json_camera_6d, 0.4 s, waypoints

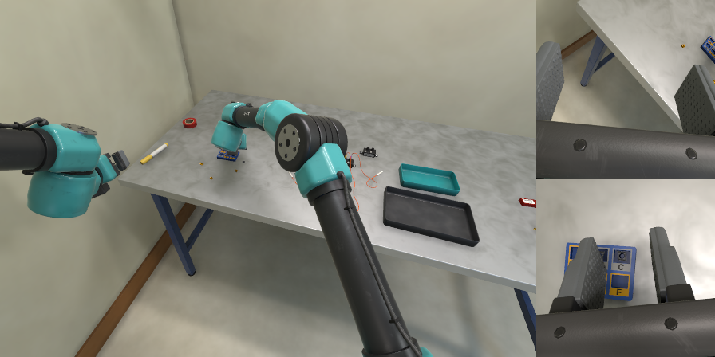R -121 -133 1001, 4 -3 100, 100 3 -4, 38. L -395 -28 620, -25 -25 93, 91 -39 14, 94. Camera 655, 0 -72 -69
{"right": {"position": [-0.121, -0.133, 1.001], "rotation": [0.032, -0.999, -0.034, 0.999, 0.034, -0.039], "gripper": 0.038}, "left": {"position": [-0.395, -0.028, 0.620], "rotation": [-0.326, -0.887, -0.326, 0.911, -0.387, 0.143], "gripper": 0.094}}

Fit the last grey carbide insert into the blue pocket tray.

{"right": {"position": [-0.099, -0.102, 0.982], "rotation": [-0.030, -0.999, -0.035, 0.999, -0.031, 0.029], "gripper": 0.038}, "left": {"position": [-0.395, -0.028, 0.620], "rotation": [-0.326, -0.887, -0.326, 0.911, -0.387, 0.143], "gripper": 0.094}}
